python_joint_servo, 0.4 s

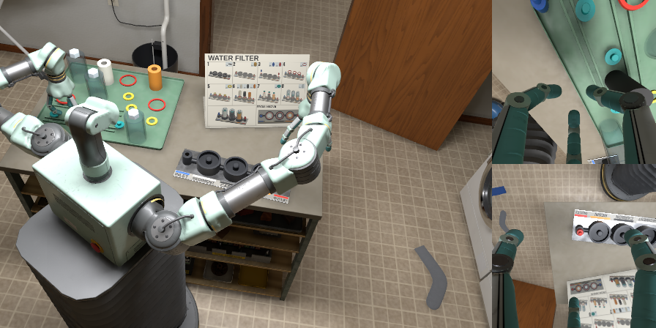R joints 116 31 -107 59 -112 123 74, 599 -283 320, 0 0 -100, 0 100 0, 142, tips 0 -82 147, 71 41 147, -71 41 147. L joints 110 102 -104 120 -131 119 12, 274 523 136, 0 -1 -100, 82 57 0, 40, tips 0 28 146, 24 -14 146, -24 -14 147. Torso joints 381. Base. Camera -329 -617 1321, 55 32 -78, 60 -80 9
right.servo_j([2.031, 0.543, -1.862, 1.034, -1.957, 2.144, 1.292])
right.gripper.move(0.142)
right.move_thumb(0.000, -0.082, 0.147)
right.move_index(0.071, 0.041, 0.147)
right.move_middle(-0.071, 0.041, 0.147)
left.servo_j([1.921, 1.782, -1.817, 2.087, -2.283, 2.073, 0.213])
left.gripper.move(0.040)
left.move_thumb(0.000, 0.028, 0.146)
left.move_index(0.024, -0.014, 0.146)
left.move_middle(-0.024, -0.014, 0.147)
torso.move(0.381)
base.move(0.000, 0.000, 0.000)

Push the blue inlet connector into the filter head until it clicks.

right.servo_j([2.031, 0.541, -1.864, 1.029, -1.957, 2.146, 1.288])
left.servo_j([1.860, 1.942, -1.810, 1.828, -2.316, 1.985, -0.105])
left.move_thumb(0.000, 0.028, 0.147)
left.move_index(0.025, -0.014, 0.147)
left.move_middle(-0.024, -0.014, 0.146)
